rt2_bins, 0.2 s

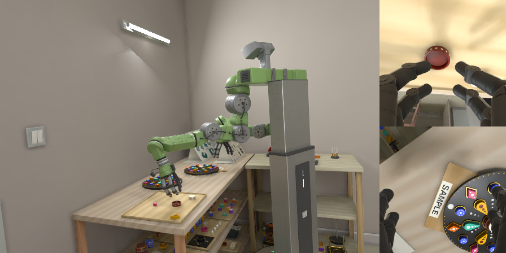R 495 -55 118, 0 0 -100, 0 100 0, 126, tips 18 -74 147, 18 74 147, -18 74 147, -18 -74 147. L 170 604 72, -26 -20 -94, 59 -81 1, 31, tips 18 24 146, 18 -24 146, -18 -23 147, -18 23 146. Base. Camera -940 1307 497, 80 -60 -7, -60 -80 -7

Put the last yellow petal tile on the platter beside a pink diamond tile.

0 128 128 128 128 128 128 0 128 128 128 128 128 128 128 128 128 128 128 128 88 148 124 126 130 163 191 128 128 128 128 128 128 128 128 128 128 128 128 128 128 128
